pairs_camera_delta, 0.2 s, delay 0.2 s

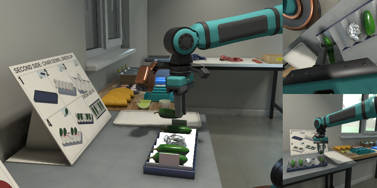R 125 58 885, 4 97 22, -51 21 -83, 24. Camera 359, -1 -97 -23

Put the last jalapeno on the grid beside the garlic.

position x=+18 y=+17 z=-50 rotation rx=-0.7 ry=-17.2 rz=-4.7 grip=-5
